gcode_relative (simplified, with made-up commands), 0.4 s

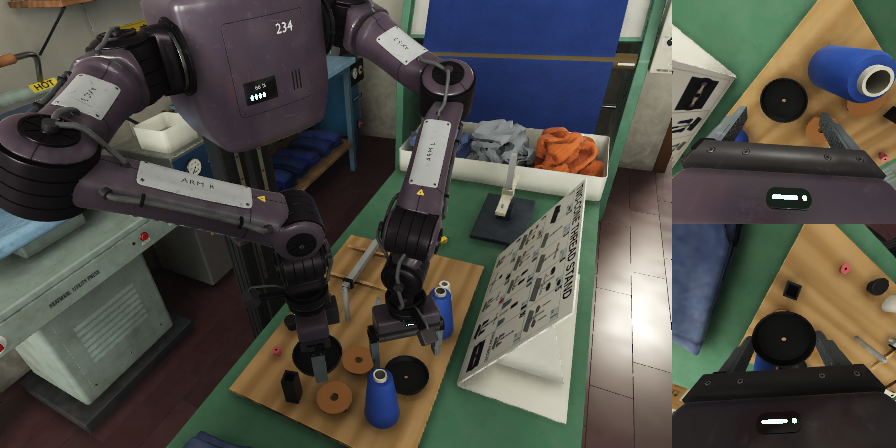R 407 -161 151, 1 0 -100, -87 49 -1, 86. L 476 -12 82, 0 0 -100, -48 -88 0, 105. Base. Camera 841 -398 756, -67 47 -57, 63 78 -9

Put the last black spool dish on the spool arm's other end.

T1 G91 G1 X0.0 Y0.0 Z0.0 A0.0 B0.0 C0.0 S76.3
T2 G91 G1 X1.3 Y-0.7 Z-47.6 A-0.4 B0.0 C0.1 S104.7
